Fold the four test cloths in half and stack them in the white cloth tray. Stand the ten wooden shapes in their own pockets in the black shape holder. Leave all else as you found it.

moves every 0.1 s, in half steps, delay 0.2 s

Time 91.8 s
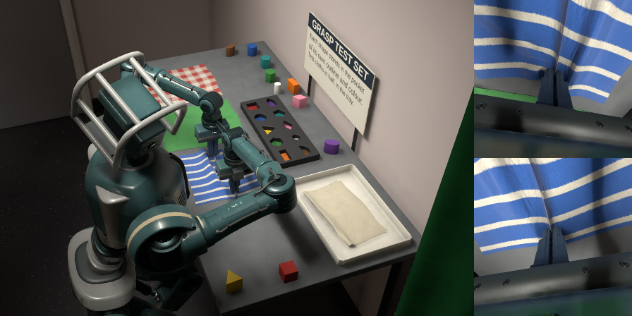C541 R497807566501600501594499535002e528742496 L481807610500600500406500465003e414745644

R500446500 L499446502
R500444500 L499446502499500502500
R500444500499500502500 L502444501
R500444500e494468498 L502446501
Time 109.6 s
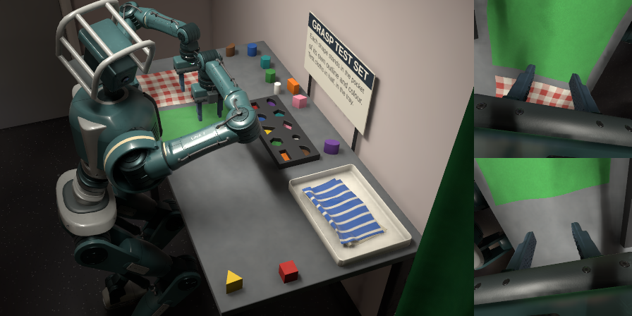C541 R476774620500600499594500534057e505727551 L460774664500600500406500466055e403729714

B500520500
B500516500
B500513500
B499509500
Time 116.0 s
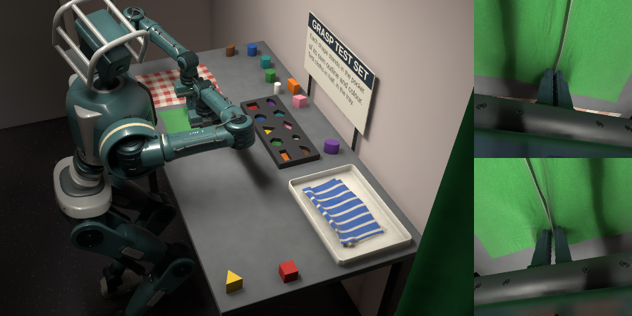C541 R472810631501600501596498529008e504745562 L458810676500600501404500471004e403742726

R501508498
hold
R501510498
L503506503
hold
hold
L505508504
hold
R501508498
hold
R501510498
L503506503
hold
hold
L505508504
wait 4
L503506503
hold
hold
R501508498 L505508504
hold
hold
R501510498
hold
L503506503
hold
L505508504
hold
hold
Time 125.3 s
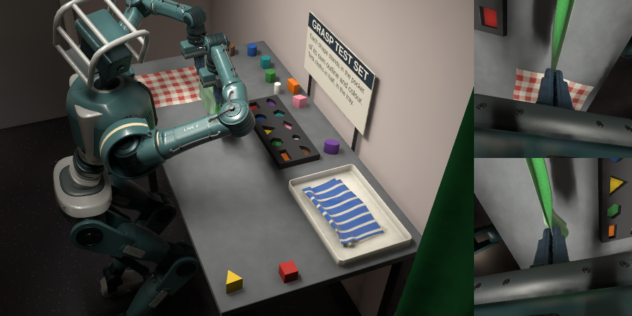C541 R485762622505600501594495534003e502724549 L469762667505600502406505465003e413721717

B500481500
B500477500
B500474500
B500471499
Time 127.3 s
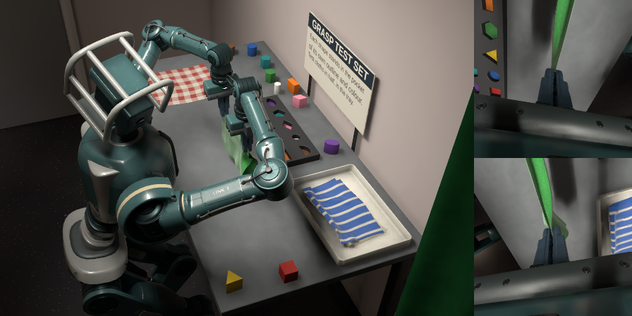C541 R508762559505600501594495534003e525724484 L492762603505600502406506466003e437720653

B500473499
B500477500
R500500500 B500480500
B500483500
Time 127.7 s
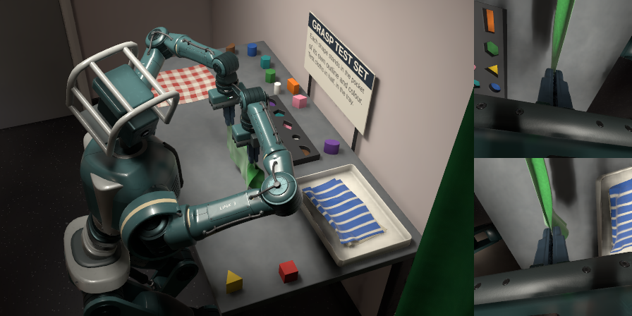C541 R513762547505600501594495534003e529724473 L497762592505600502406505466003e441720642

L499500502 B500487500
B500491500
B500495500
hold
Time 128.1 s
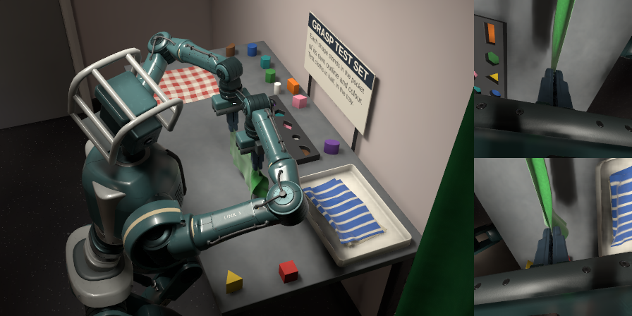C541 R515762541505600501594495534003e531724468 L499762586505600502406505466003e443721637

hold
hold
hold
hold
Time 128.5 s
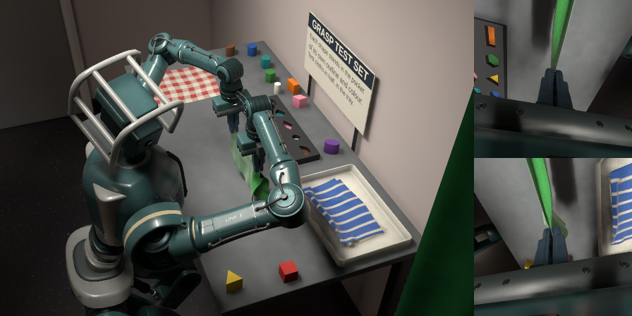C541 R515762540505600501594495534003e531724468 L499762585505600502406505466003e443721636

R507500498501500498500 L507500498501500498500
R517500496501500496500 L517500496
R530500491502500494500 L530500491502500494500
R541500487504500493500 L540500489502500491500
R552498484503500490500 L553498486503500490500
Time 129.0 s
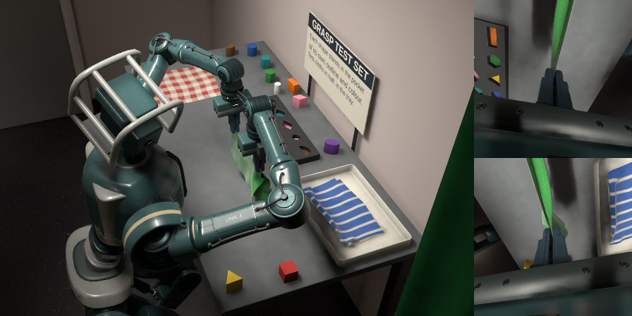C541 R517762540507600502594493534003e532724466 L501762584506600502406507466003e446720635

R562498481503500487500 L562498481505500488500
R572498479504500485500 L572498479506500487500
R579498477504500485500 L577498478506500484500e545486467
R582498476506500484500 L582498479506500484500e545486464
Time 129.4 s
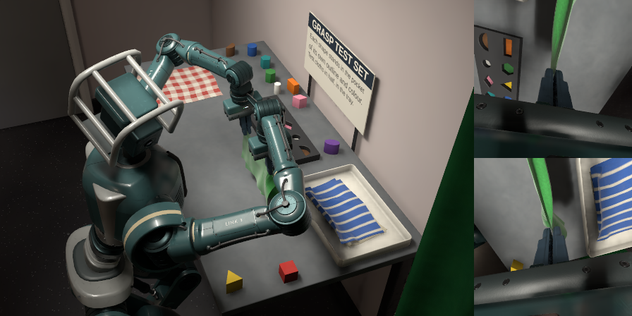C541 R529762537514599504593485533003e532726460 L513762581514599505407515466003e454719630

R582498476506500484500 L582496479506500484500
R582498476506500484500 L583498478506500484500
R582498476506500484500 L580496478507500482500
R582498476506500484500e497504469 L582498479507500482500
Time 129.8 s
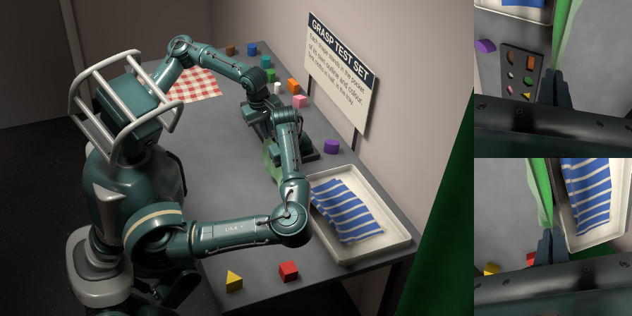C541 R546761532525597509591474533003e532728453 L530761577524597509409526467003e464717623

R580498478506500484500 L581498481506500484500
R579498482507500482500 L580498485506500484500
R575500487506500484500 L577498488506500484500e532500461
R574500491506500484500 L576500493506500484500e531502463
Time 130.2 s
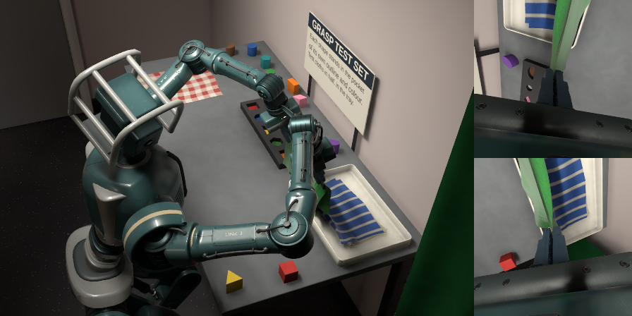C541 R560761529534593512588464532003e532729449 L544761573534593512412536468003e470717616

R573500493506500484500 L573500496506500484500e528506466
R572502494506500484500 L571502499506500484500e525508469
R569502498504502485500 L568502502506500484500
R567502501504502485500 L567502506506498484500
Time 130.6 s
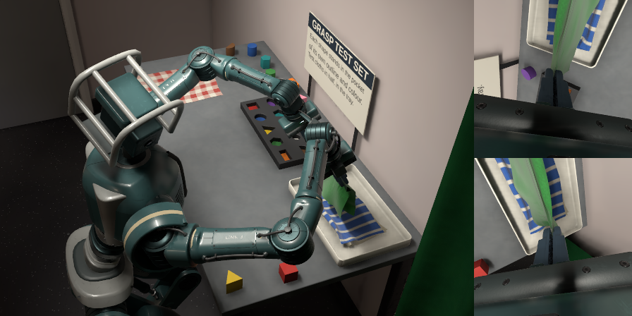C541 R576760527544588516583453531003e532731447 L560760571543589516417546470003e477718609

R564502504504500485500 L566502508506498487500
R563504505504500485500 L563502508506500487500
R560504506504500485500 L561504511506500487500
R558502509504500485500 L559504513504500485500
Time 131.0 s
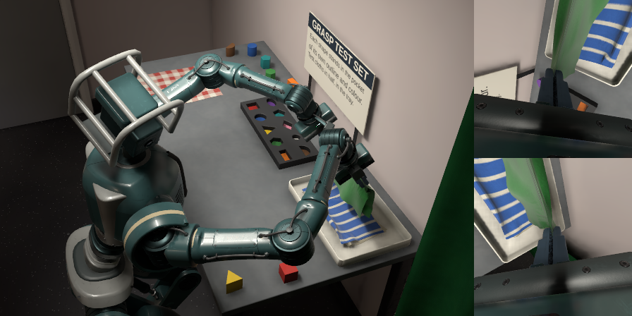C541 R592761528553582520577443528003e533734449 L576761571553583520423557472003e484721600

R559502507504500485500e505504519 L558504511504500485500
R559504507504502485500e503506518 L559502513506500487500
R559502507504502485500e503506521 L559504513506500487500
R559504507506500487500 L559504513506498487500
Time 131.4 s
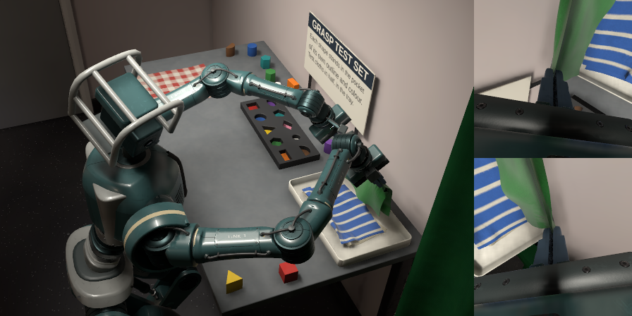C541 R604762530561576522572436527003e534735453 L588761573561576522428564474003e488726594

R556506507505500488500 L557508513505498488500
R540516505503502490500 L541516510505500491500
R524526502 L525526508502500494500
R507532498 L506530505
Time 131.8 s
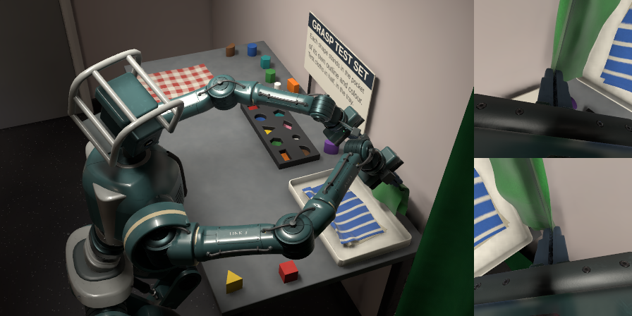C541 R615763532567570525566429525003e535738457 L600763574567571524434571476003e493731586

R495532496499500502500 L494532501
R484528494500500503500 L484530500500498503500
R478526492499500504500 L478526498499498504500e493492518
R472522490498500506500 L471520494498500506500
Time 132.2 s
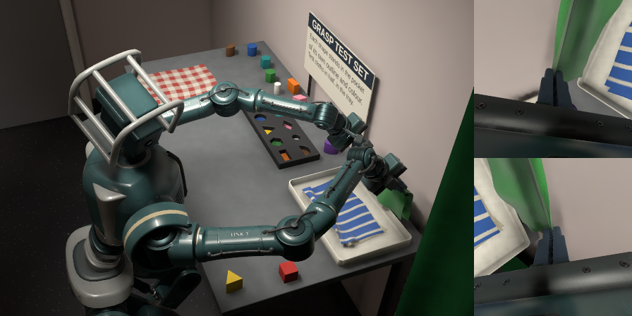C541 R616769532568569525565428524003e535741456 L601769574568569524435572476003e493734587

R469514490498500506500 L468514492498500506500
R466512490499502507500 L467510493499498507500
R468512489498502509500 L468510492498498509500
R466514488498500509500 L468512492496500507500
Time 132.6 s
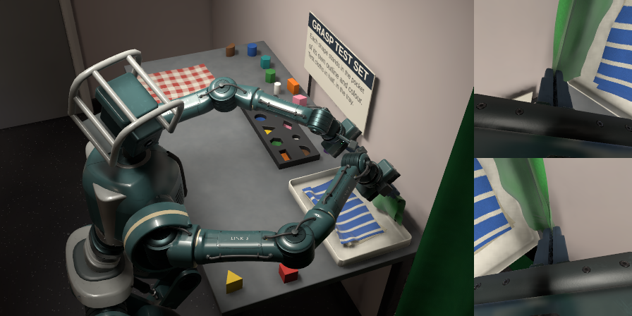C541 R611773530565572524567430525003e535742451 L595773572565572523432569475003e491731591

R468512489496500507500e497494482 L466514490496500507500
R466514488496500507500e497496482 L466514490499500507500
R468514489496500507500e495496481 L466514490499500507500
R466516488498500509500 L466514490496500507500
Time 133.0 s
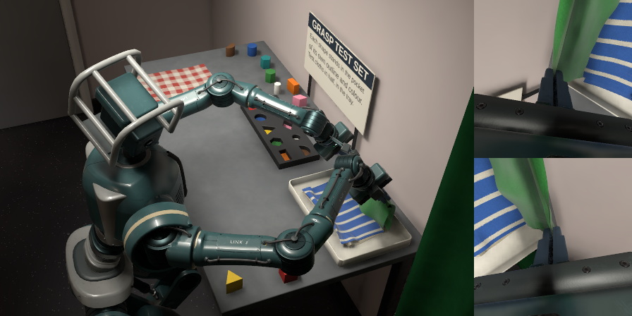C541 R604775527561576522571435526003e535742447 L589775570561576522429565474003e489730595

R468514489499500507500 L469514490496500507500
R474512491498500506500 L474512491498500506500
R479510493 L481510495499500504500
R487506497 L488504498
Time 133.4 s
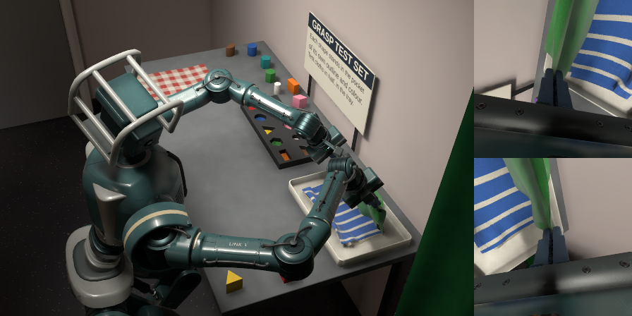C541 R598778525558579522574438527003e534742444 L582778568558579521426562473003e488730598

R496502499500502503500
hold
R500500500500500500500
hold
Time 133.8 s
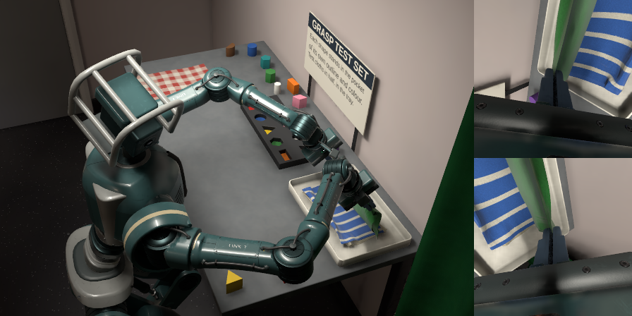C541 R596779524556580521575440527003e534742443 L580779567557580520425560473003e487729599

hold
hold
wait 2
R506494502 L506494502
R510486503500500497500 L512488505501498498500
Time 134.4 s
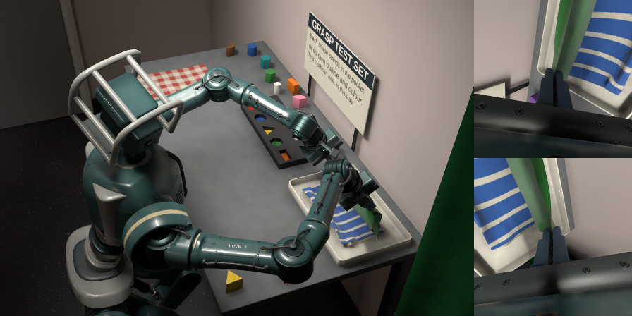C541 R596779524557580521575440527003e534742443 L580779567557580520425560473003e488729599

R519478505502500494500 L518480507504498495500
R523472506504500493500 L522472508504500493500
R528468507504500493500 L525468510504500493500
R529468509502500491500 L527468512504500493500
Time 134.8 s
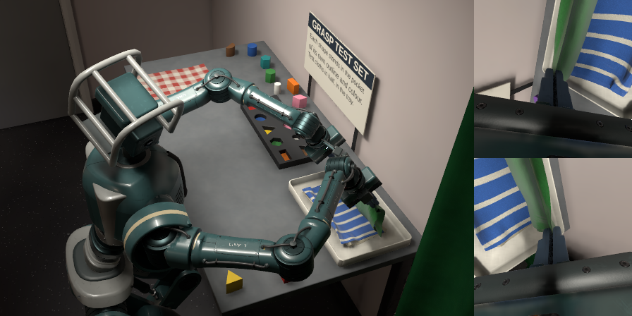C541 R598776525559578522573437527003e534741444 L583776568558578522427562473003e488729598

R532470508502500491500 L530472511505500491500
R534474510502500491500 L534476512503500490500e504494483
R535482511503500490500 L535484514502500491500
R538490511503502490500 L537488515502498491500
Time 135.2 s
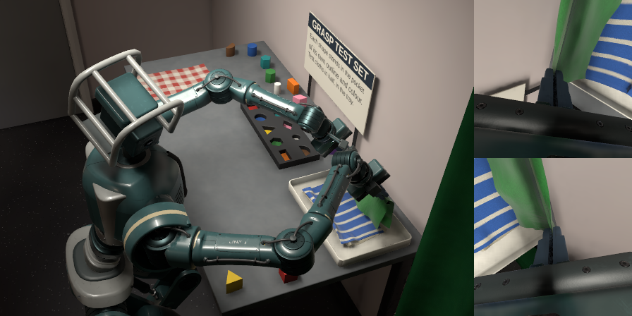C541 R605769527563574523569433526003e534740448 L589770570564574523431568475003e489728594

R538496511502502491500 L537496515505498491500
R538498511502500491500 L539500516505500491500
R538500511502500491500 L537502518504500493500
R538504511502500491500e502502523 L536504516504500493500
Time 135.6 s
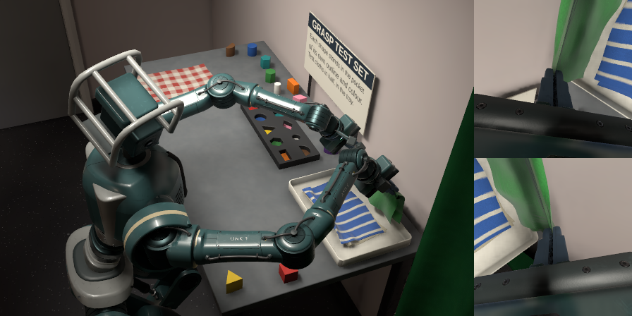C541 R613768530568569525565428524003e535741453 L597768573568569525435572476003e491731590

R532510508502500494500 L530510514504500493500
R526516503502502494500 L525516510
R513524500500502497500 L511524506
R500528497499500502500 L499528502500498503500
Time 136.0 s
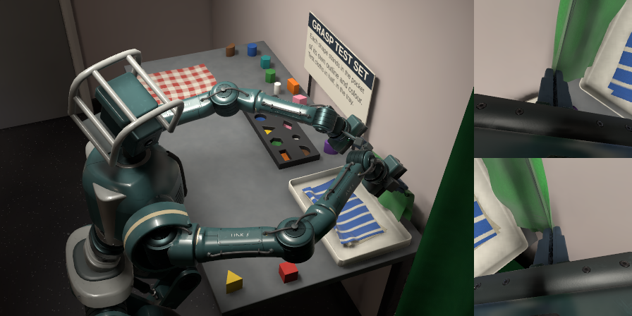C541 R619769533570566526562425523003e536742457 L604769575571566526438575478003e493735585

R489526494499500504500 L487526500499498504500
R482526490498502506500 L481526498498498506500
R478524489498502506500 L477522497498500506500
R475520490496500507500 L474520494498500506500
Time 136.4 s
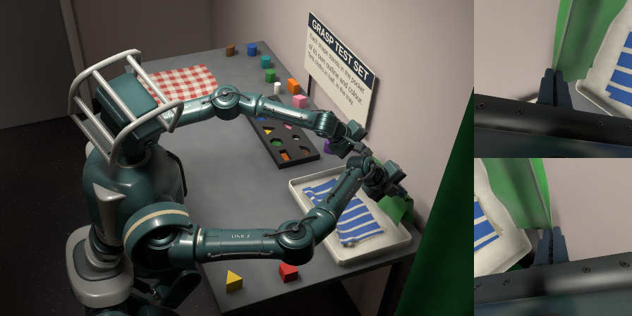C541 R618775532569568526563426523003e536744456 L602775574569568526437574477003e493736586

R475518487496500507500 L472518493498500506500
R473518488496500507500 L472518493499498507500
R473520488498500506500 L472518493498498509500
R473520488496500507500 L471518491498500509500e494490513
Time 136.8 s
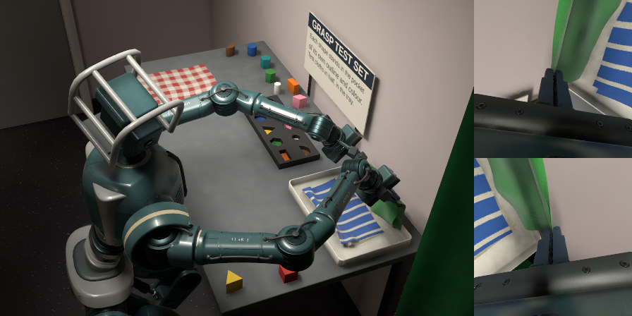C541 R613778530566571525566429525003e536744453 L597778573567570524434571476003e492736590

R473520488496502507500 L471518491496500507500
R470520489498502509500 L471518491496500507500
R469520487498500509500 L471520491498500509500
R470520489496500507500 L471518491498500509500
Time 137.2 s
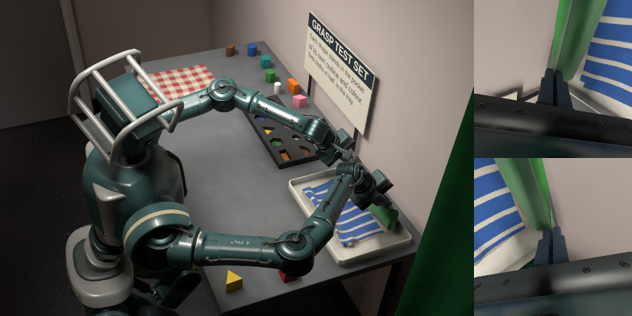C541 R608781529563574523570433526003e535745450 L592782571563574523430567474003e491734593

R470520489496500507500e497498485 L471518491496500507500
R470520489496500507500e497498485 L470518489496500507500
R470520489498500509500e497500485 L470518489498498509500
R470522489498500509500 L472520490498498509500
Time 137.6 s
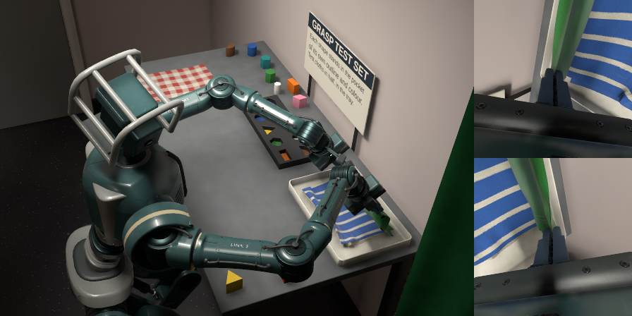C541 R601786526559578522573437527003e535746446 L585786569558578521426562473003e490734597

R473522488496500507500 L472520490496500507500
R474520491496500507500 L472520493498500506500
R472520490498500509500 L472520493499500507500
R473520488498502509500 L474522491498500509500
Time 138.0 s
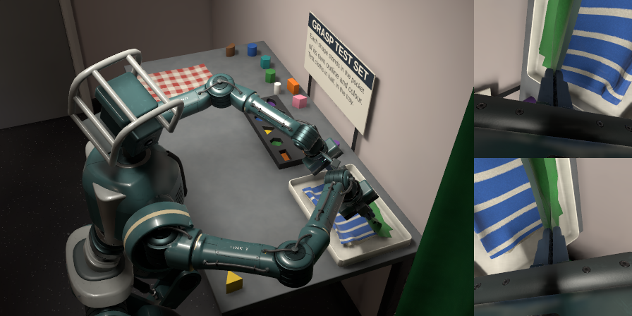C541 R595790524554581520576442528003e534747443 L579790567554582520424558471003e489734599

R475522490496500507500 L475522490498500509500
R475522492496500507500 L474520491496500507500
R476524491496500507500 L476522491496500507500e497498503
R478524492496500507500 L478522492496500507500
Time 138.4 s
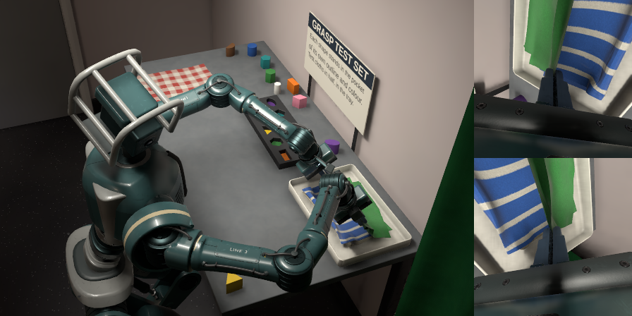C541 R590794522550585519579447529003e533748441 L574794565550585519420553471003e489735600

R481524492496500507500 L481524492499500507500
R484522494498500506500 L482524493498500506500
R485522496498500506500 L485522496498500506500
R488518495499500504500 L488516498
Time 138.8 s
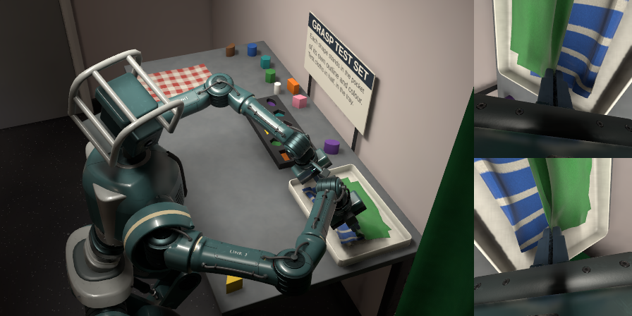C541 R586799520546587517582451530003e533750440 L570799563546587517418549470003e488736601

R494510498 L494510498500500503500
hold
R500500500
hold
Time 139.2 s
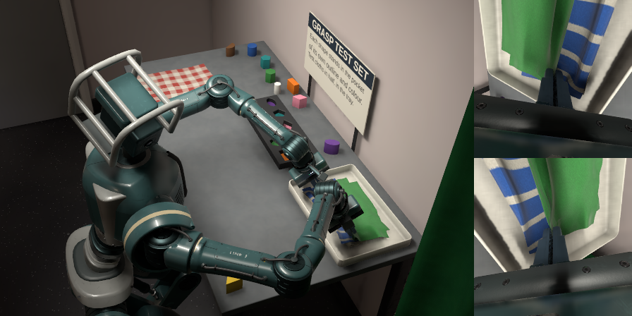C541 R584802520544588516583453530003e533751439 L569802563544588517417547470003e488737601

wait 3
R500500500500500500507 L500500500500500500507
R500498500 L500498500
R500498500499500502511 L497498500500500500510
R499496502 L497496500
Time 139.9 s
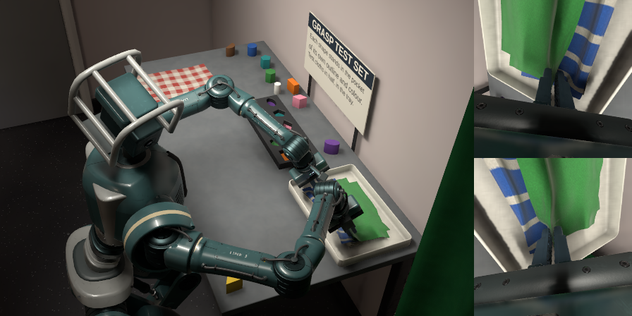C541 R584802520544588516583453530010e533751439 L569802563544588517417547470009e488737601

R497496500500500500509 L500496500498500499509
L500496500
R498498499
hold
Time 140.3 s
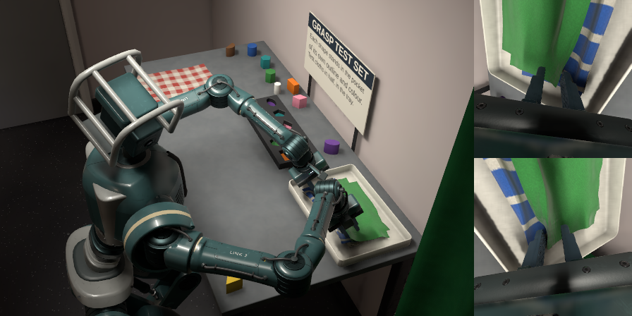C541 R584801520544588516583453530026e533750439 L568801563544588516417547469026e488737602

hold
hold
R497492500e500488500 L497492497e500498500
R493484499500500500503 L493484496500502500503e497492503
R490478497 L488478495e496486505
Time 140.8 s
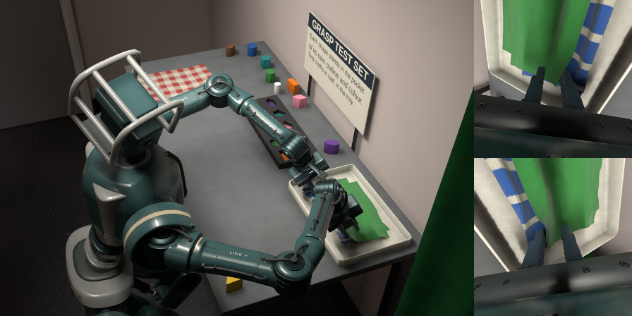C541 R584800520544588516583453531026e533749439 L568800563544588516417547469026e488737602

R488478495 L488478495e495482503
R488476495 L487474497500500503500
R490474497500500500497 L481472498500500503505
R496470499 L470466501499500504500
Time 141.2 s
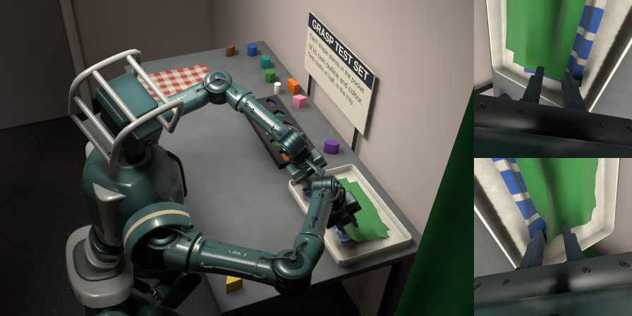C541 R581796519544588516583453530029e532747438 L566796562544588516417547470029e487733603

R504472501501500498494 L457464508496500507506
R514474501 L446462515495500512500
R519476502501500498495 L441462519496500515505
R522476502500500497500 L437462520496500515500
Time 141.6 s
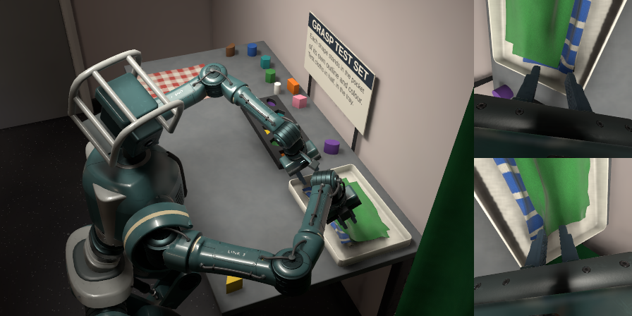C541 R582790518545588516583452530020e532745437 L557788563539591514415542469040e483729608

R524480502501500496496 L431464524496500515504
R527484504 L429468527494500513500e457478542
R531490507 L425474529494500516500e454480543
R532496508501500498500 L422482532496500515500
